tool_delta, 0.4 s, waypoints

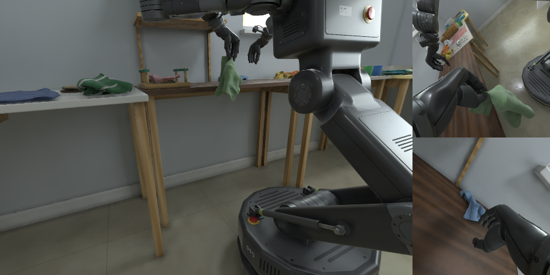R 293 -55 1285, -8 98 16, -41 -18 90, 37, tips 15 21 124, 21 73 125, 4 73 125, -13 74 122, -27 75 110. L 122 -59 997, 0 100 0, -90 0 -43, 0, tips 15 -40 124, 21 -55 126, 4 -53 126, -13 -47 122, -27 -49 110. Base. Camera 848, -1 32 95, 100 3 0

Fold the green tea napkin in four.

R500500500t500500500i500500500m500500500r500500500l500500500 L453495515500500500500t502479491i499513495m500507497r500500500l500500500 B500500500
